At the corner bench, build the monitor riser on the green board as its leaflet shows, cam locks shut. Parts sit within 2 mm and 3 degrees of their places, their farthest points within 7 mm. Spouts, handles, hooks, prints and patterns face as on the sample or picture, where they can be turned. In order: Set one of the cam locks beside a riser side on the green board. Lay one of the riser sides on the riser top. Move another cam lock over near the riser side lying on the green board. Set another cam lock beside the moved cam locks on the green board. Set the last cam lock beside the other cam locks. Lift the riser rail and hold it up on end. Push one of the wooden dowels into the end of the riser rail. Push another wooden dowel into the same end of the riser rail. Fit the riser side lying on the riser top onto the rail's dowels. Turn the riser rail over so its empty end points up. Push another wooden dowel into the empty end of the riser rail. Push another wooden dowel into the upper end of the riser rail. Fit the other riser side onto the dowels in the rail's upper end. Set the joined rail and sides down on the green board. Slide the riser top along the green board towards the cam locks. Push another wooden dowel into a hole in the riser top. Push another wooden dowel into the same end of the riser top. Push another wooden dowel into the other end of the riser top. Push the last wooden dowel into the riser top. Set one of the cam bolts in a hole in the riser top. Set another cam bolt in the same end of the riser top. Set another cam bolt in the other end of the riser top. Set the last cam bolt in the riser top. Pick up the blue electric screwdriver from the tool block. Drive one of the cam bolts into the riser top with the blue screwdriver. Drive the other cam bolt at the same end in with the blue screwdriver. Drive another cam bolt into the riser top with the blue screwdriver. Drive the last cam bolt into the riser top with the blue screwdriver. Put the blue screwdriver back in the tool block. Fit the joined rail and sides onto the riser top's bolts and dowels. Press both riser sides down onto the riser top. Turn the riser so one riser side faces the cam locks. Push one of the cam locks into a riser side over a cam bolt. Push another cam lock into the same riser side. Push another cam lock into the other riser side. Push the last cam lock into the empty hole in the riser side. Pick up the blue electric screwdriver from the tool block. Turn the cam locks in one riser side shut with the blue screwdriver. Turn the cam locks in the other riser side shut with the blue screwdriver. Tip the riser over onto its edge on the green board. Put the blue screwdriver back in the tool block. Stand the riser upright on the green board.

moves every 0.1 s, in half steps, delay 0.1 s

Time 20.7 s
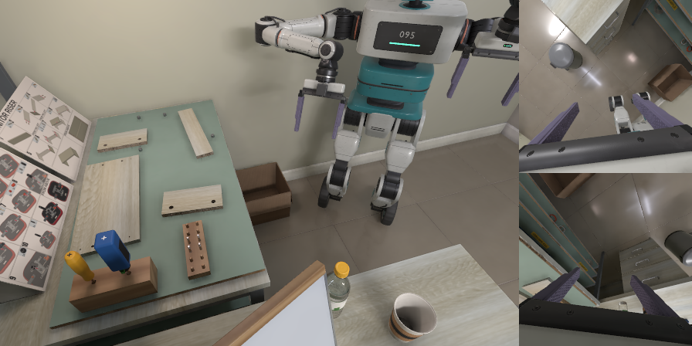C544 R541652457484591461593500463120e501592539 L652613441500600500407500537128e724558457

R500460500e500460500 L500460500e500460500
R500464500e500462500 L500464500e500462500
R500470500e500466500 L500470500e502464499
R500476500e500470500 L500476500e502468499
R500482500e500478500 L500484500e502480499
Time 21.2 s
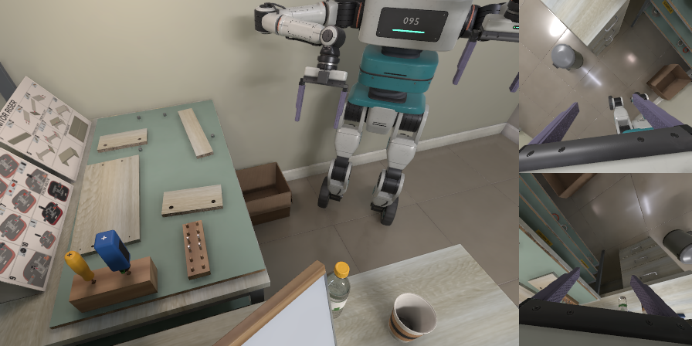C544 R541643457484591461593500463120e501583539 L651604441500600500407500537128e724550457

R500490500 L500492500e500490500
hold
hold
hold
B503500497
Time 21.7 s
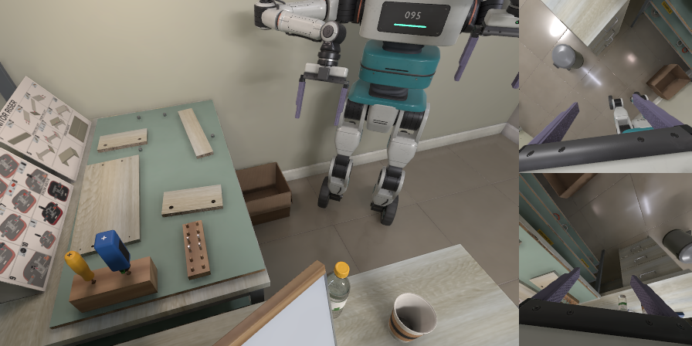C544 R541641457484591461593500463120e501580539 L651602441500600500407500537128e724547457

L500498500 B509500491
B516500483
B524499475
R497502499 L496500498 B531499467
B538499461
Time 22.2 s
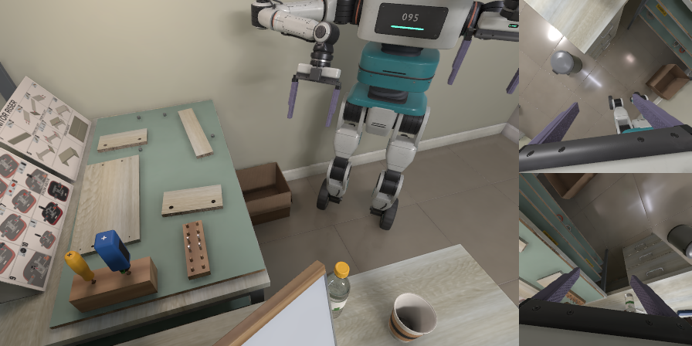C544 R532640455482590461590500457120e498580540 L641602433500600500410500543128e717547447

R498502501 B544498455
B549498449
B554497443
R498500501 B559497438
B562496435
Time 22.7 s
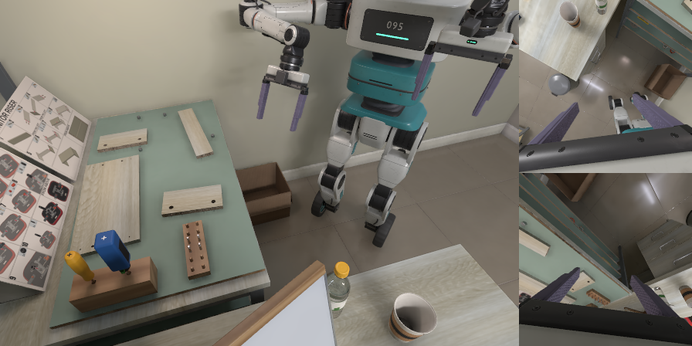C544 R503640454475590466580500440120e487580543 L606602410500600500420500560128e684547411

B565496432
B567495429
B569495428
B570495427
L498500501 B570496427
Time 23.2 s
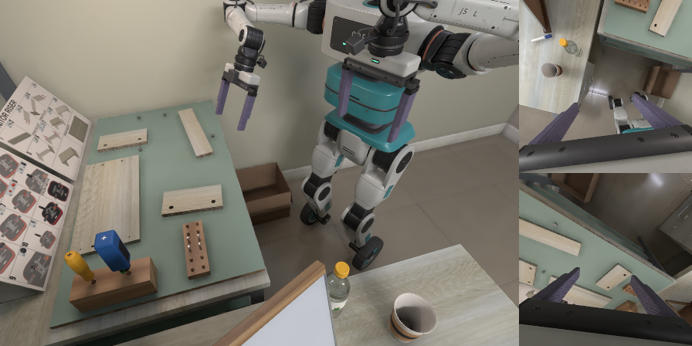C544 R463640461466590474561500421120e472580551 L551602391500600500439500579128e628546372

B568496428
B566496430
R501500502500502500500 B564495433
B561496436
R500500500 B557497440
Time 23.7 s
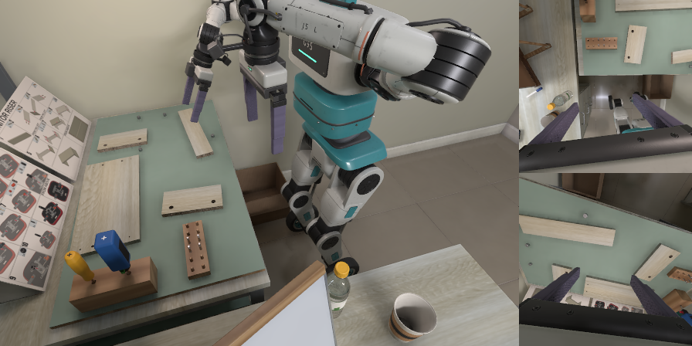C544 R427641478461591484537500407120e460580563 L492602388500600500463500593128e561546348

B553498445
B548498450
B542498456
L503498501 B535498463
B528499470
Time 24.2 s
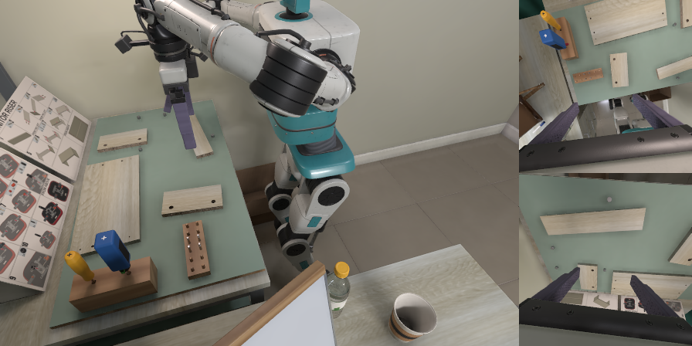C544 R404641497458591492518500402120e453580574 L450602395501600500481500598128e507546343

R502498499 B522500477
B515500485
R501498497500498500500 L501500497 B507500493
B501500503
B499500517
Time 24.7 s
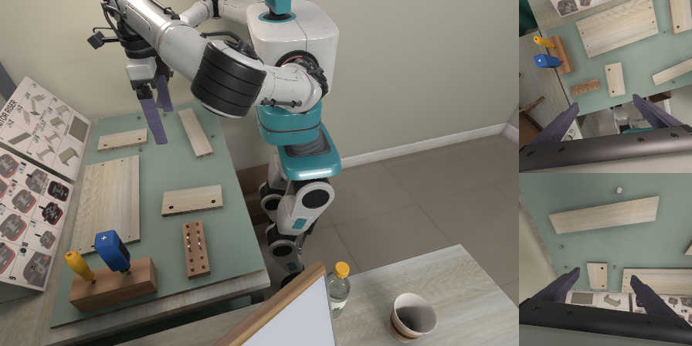C544 R398641503458591494513500401120e450580578 L438602399500600500487500599128e488547344

L502500499 B500500533
R498500497 L501500497 B501500547
L501500497 B501500558
R499500498 B500500565
B500500567
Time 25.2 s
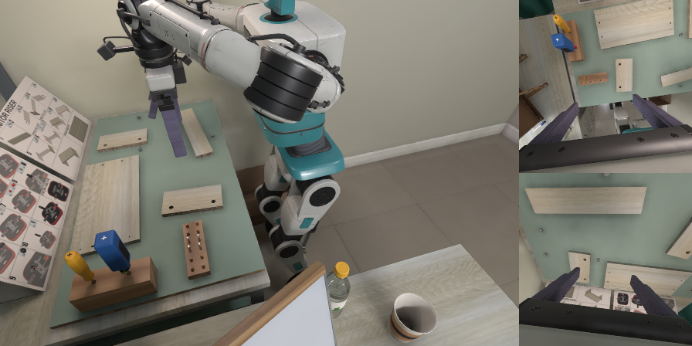C544 R393640478460591486532500405120e430580561 L453602383500600500469500595128e512547338

B500500564
L500500500 B500500557
B500500547
R501500502 B500500533
L498500501 B500500517
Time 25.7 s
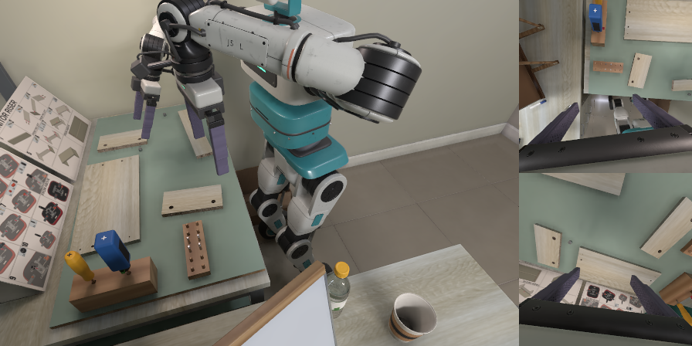C544 R393640452463591479549500413120e415580543 L470602370500600500451500587128e535547338

R499500503 L497500502
hold
hold
R500500500
hold
hold
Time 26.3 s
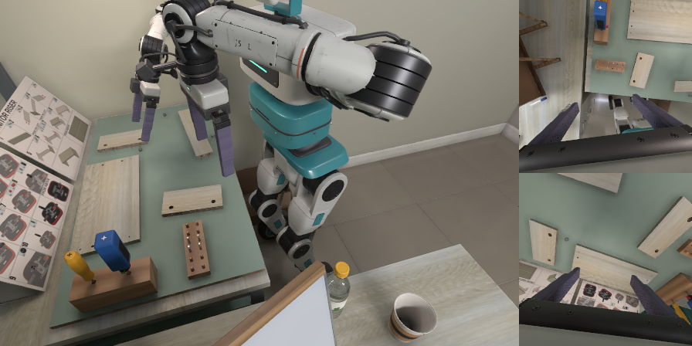C544 R393640450463591478550500414120e413580540 L471602370500600500450500587128e538547338

R490512503501500497460
R476526507503502494460
R459546513506504487460
R443564517508506482500
R430578523510506478460
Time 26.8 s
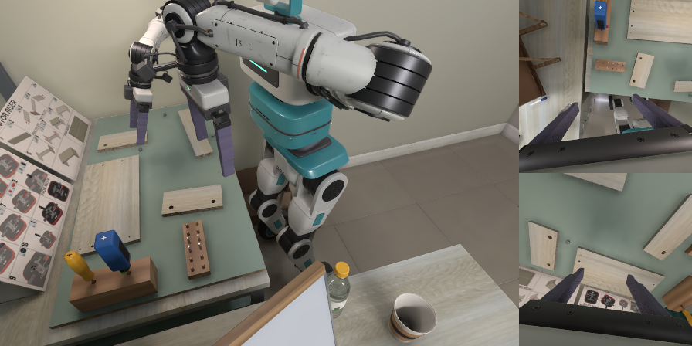C544 R386648452470594482549499413091e413582539 L471602370500600500450500587128e538547338

R426582525510506478460
R425582523510508478460
R425582523513508479462
R430576523511506480500
R438568520510506482500
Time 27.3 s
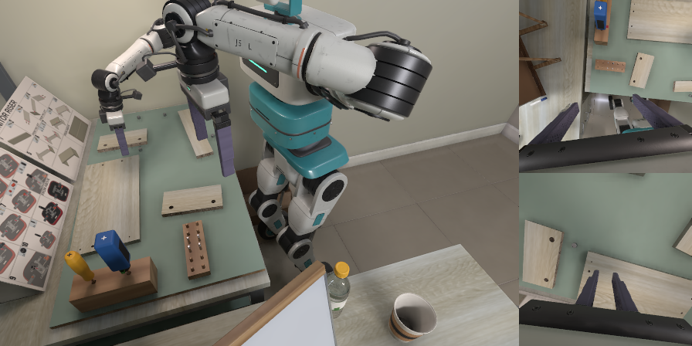C544 R364673459494600495542499409032e409592524 L471602370500600500450500587128e538547338

R454550516507506489500
R470532508506504494500
R484514505
R496502500500500500500
hold
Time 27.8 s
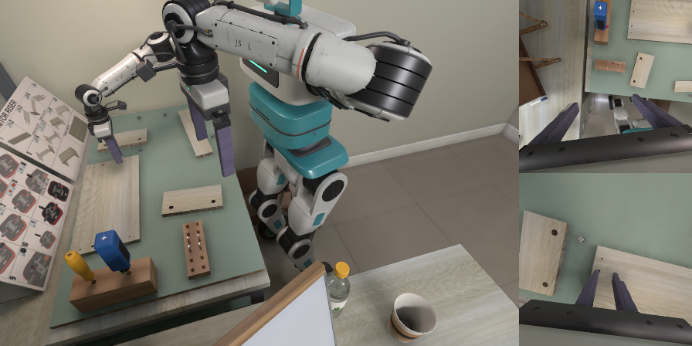C544 R357681462500600500539500408032e408596513 L471602370500600500450500587128e538547338

R500500500
hold
R506502515500504500500
R514504536500508500500
R528508567500516500500
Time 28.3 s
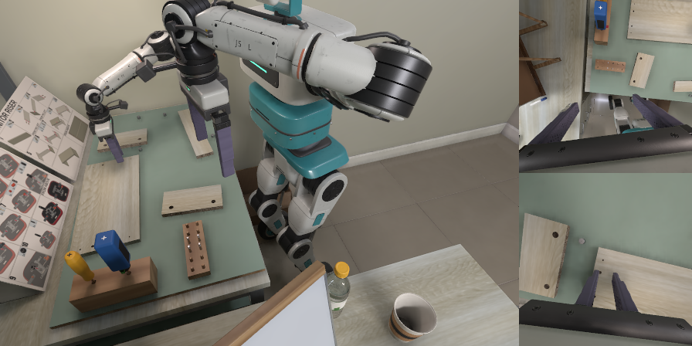C544 R358681464500600500537500407032e409596515 L471602370500600500450500587128e538547338

R538512593500522500500
R539520591500520500500
R532528571500516500500
R518532543502510499500
R506532518502504499468
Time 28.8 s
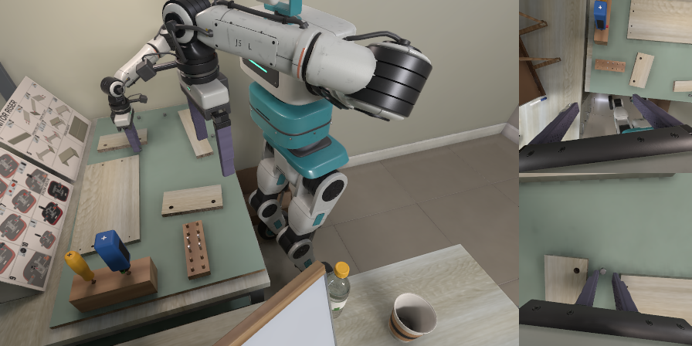C544 R366687485499600500521500402032e413596538 L471602370500600500450500587128e538547338

R502522503
R502510499
hold
hold
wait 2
R500494500
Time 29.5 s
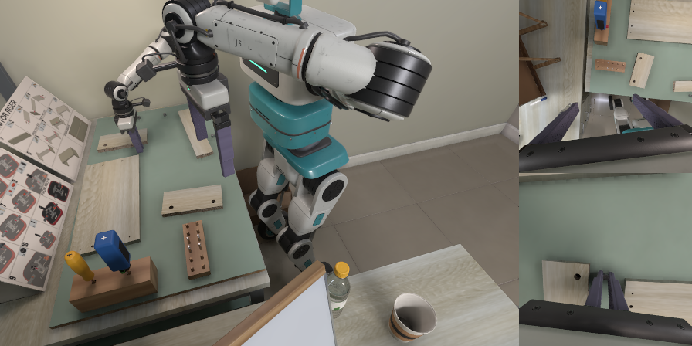C544 R367690486500600501521501402013e414597539 L471602370500600500450500587128e538547338

R500486500
R504468495500506500500
R513454490500514500500
R539464475499534498500e503482512
R565484457499558498500e500490504
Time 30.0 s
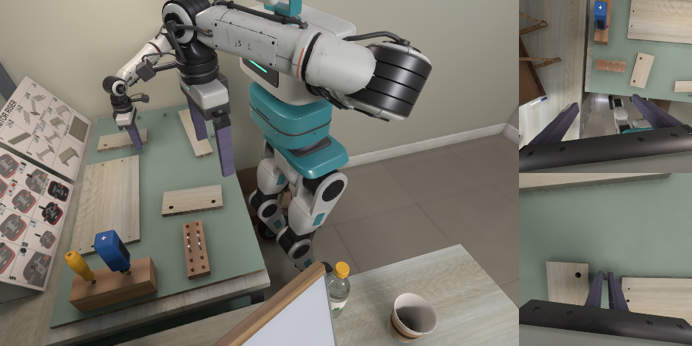C544 R368684485499600500516500401013e414595541 L471602370500600500450500587128e538547338

R583496444502574499500e498496497
R591498438500584500500
R596500435499588498500
R596502435499588498500
R596500435499588498500
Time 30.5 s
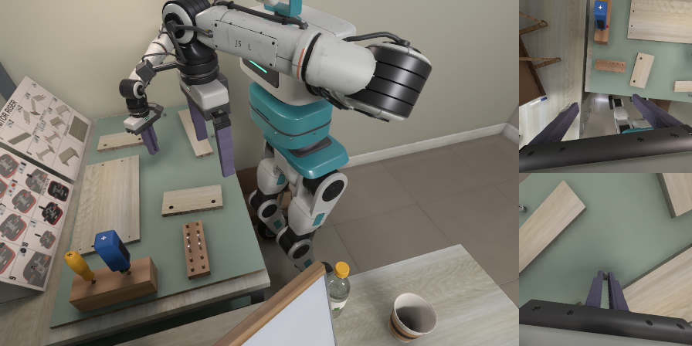C544 R393682468500600500442500419013e413595537 L471602370500600500450500587128e538547338

R597500432499590498500
R598500434500592500500
R600500433500592500500
R601500431499594498500
R600500430499596498500
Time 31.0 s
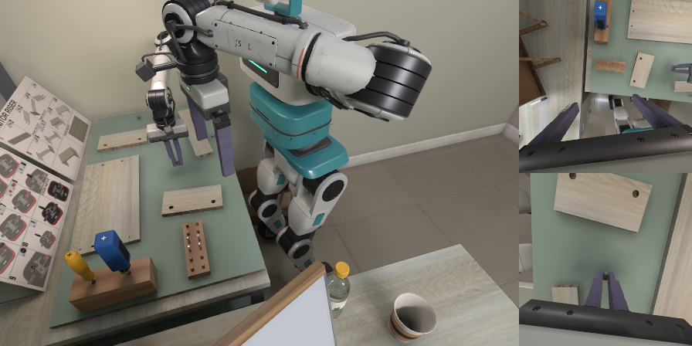C544 R418682452500600500402500482013e411601525 L471602370500600500450500587128e538547338

R602500429500596500500
R605500429500596500500
R605500429500596500500
R602500429500596500500
R597504432498592501500
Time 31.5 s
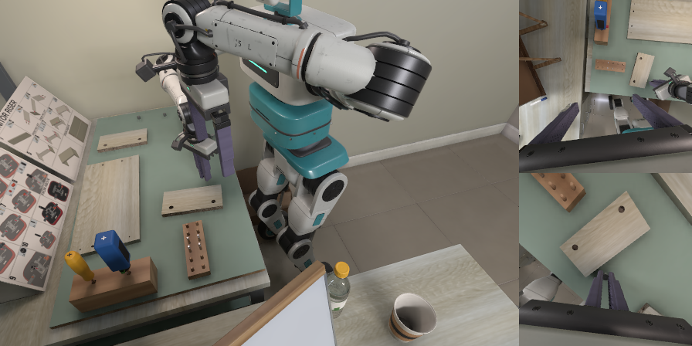C544 R447682432500600500426500567013e414613499 L471602370500600500450500587128e538547338

R581512444498576501500
R558520461499556498500
R532532479499530498500
R511536491500512500500
R503528498
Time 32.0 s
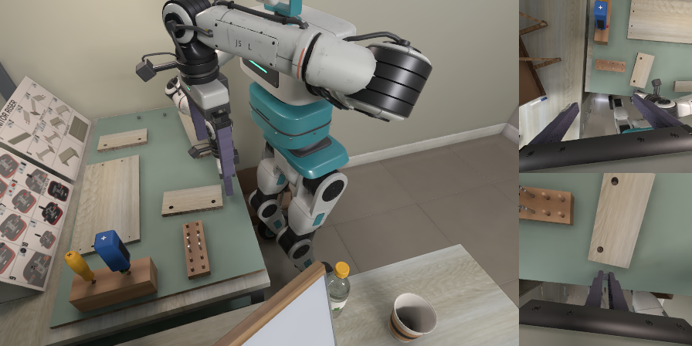C544 R466686419500600500478500597013e426624482 L471602370500600500450500587128e538547338

R500518500
hold
hold
R498500501498500501519
hold
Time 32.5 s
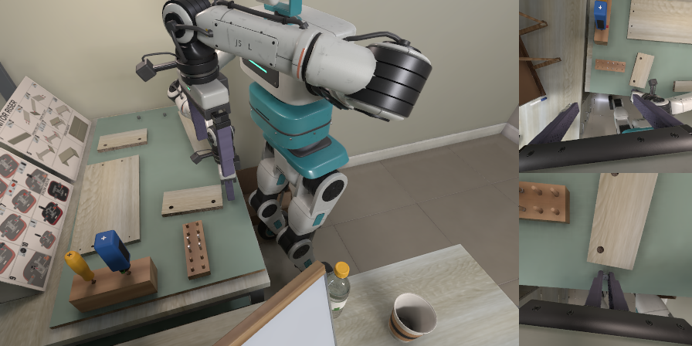C544 R467690419500600500479500598013e427625482 L471602370500600500450500587128e538547338

hold
hold
hold
hold
hold
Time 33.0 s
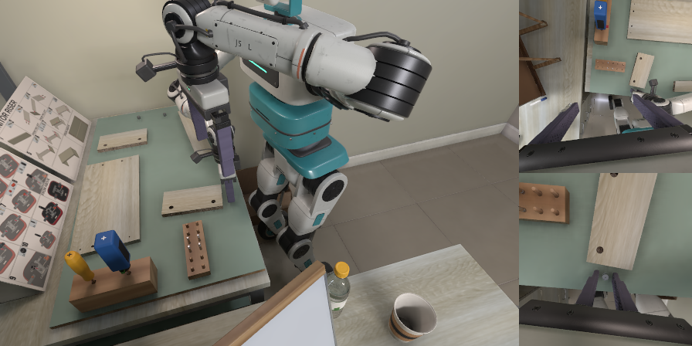C544 R466690419500600500479500598032e427625483 L471602370500600500450500587128e538547338

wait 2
R500490500
R500476500500500500540
R491460505500500500540
R480452514502500499540
R454464532502500499540
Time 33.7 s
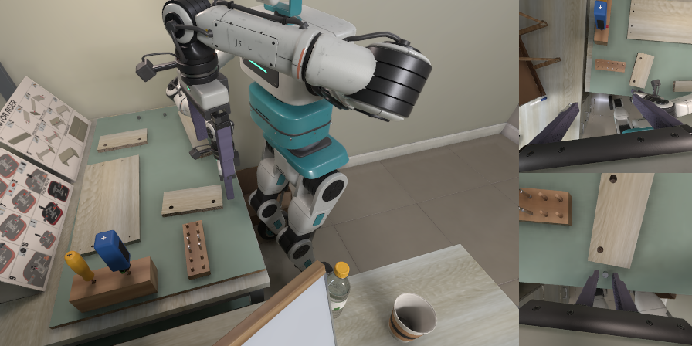C544 R466685419500600500479500598032e425623482 L471602370500600500450500587128e538547338

R426484552500498500540
R408496565500498500540
R396500572500498500540
R395500573500498500540
R395500573502500499540
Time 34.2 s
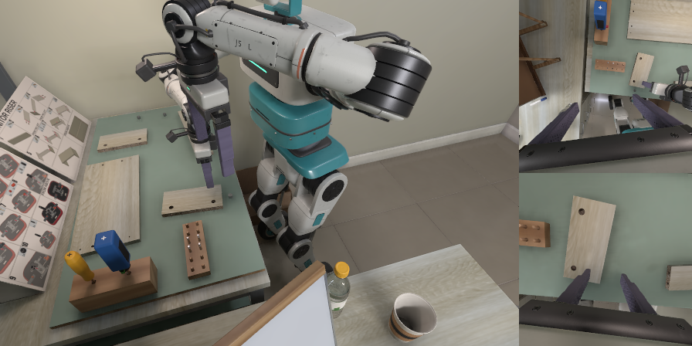C544 R445680433500600499478501598072e416617503 L471602370500600500450500587128e538547338

R395500573502500499534
R393500574
R393500574501498502500
R393500574
R392500573
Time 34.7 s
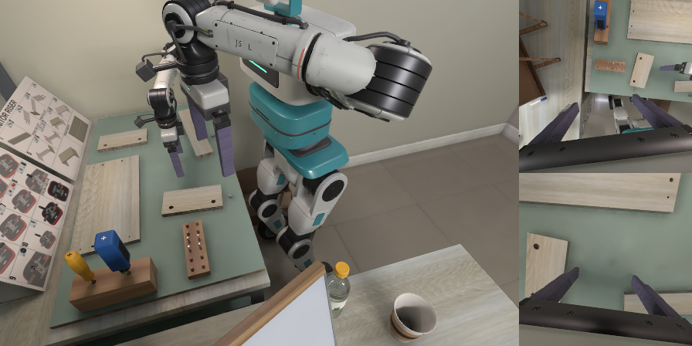C544 R415680454501600500477500597124e414609529 L471602370500600500450500587128e538547338

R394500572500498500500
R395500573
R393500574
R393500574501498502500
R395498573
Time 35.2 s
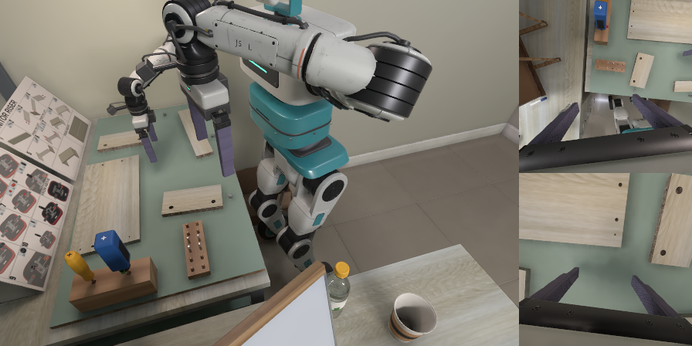C544 R385680474501600500476501597124e417603542 L471602370500600500450500587128e538547338

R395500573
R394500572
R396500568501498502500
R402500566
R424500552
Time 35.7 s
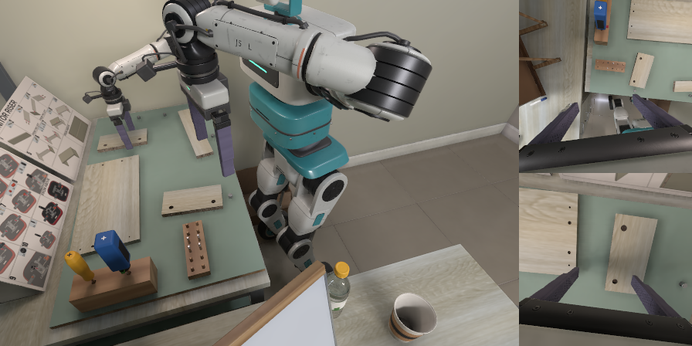C544 R356680495501600500475501597124e415602539 L471602370500600500450500587128e538547338

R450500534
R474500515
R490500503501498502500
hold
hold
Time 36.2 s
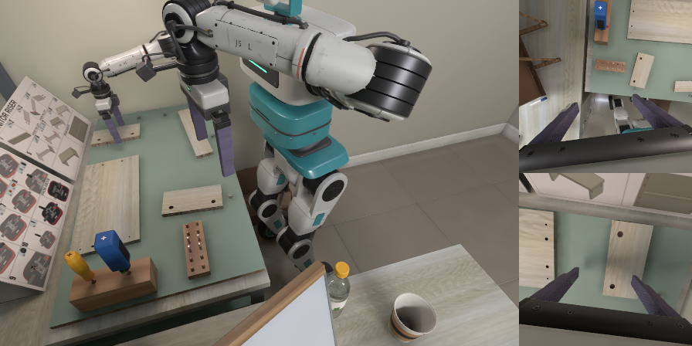C544 R343680503501600500474500597124e412601530 L471602370500600500450500587128e538547338

R477498520498500513500
R454498541494498525500
R446496550493498527500
R449496544494498525500
R469496525495498515500
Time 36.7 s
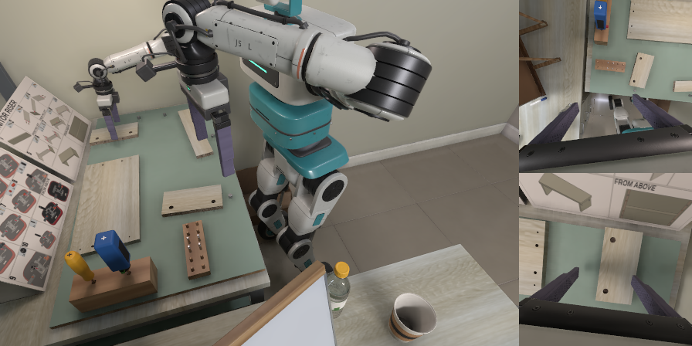C544 R334679511484599496473500596124e415601539 L471602370500600500450500587128e538547338

hold
hold
R500500500501500502500
hold
hold
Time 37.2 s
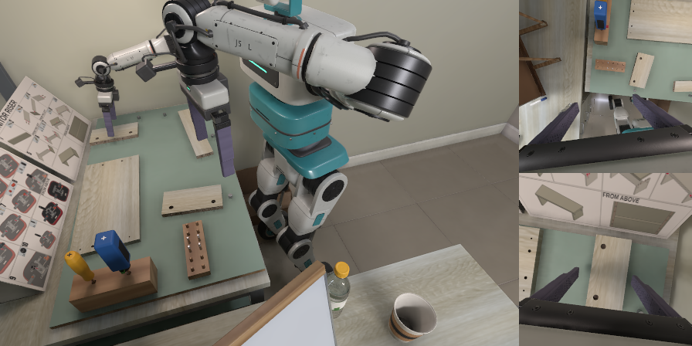C544 R331679513480598494472500596124e415601541 L471602370500600500450500587128e538547338

R495502503
R490502506
R490500506
R490500506
hold
